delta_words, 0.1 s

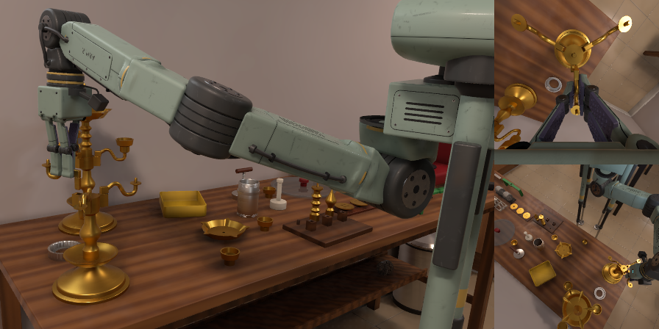R -325 233 842, -2 100 -5, -35 -5 -94, 7. Base. Camera 467, 1 24 97, 100 -6 0

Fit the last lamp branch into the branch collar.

R down 2 away 1 close 7 B500500500
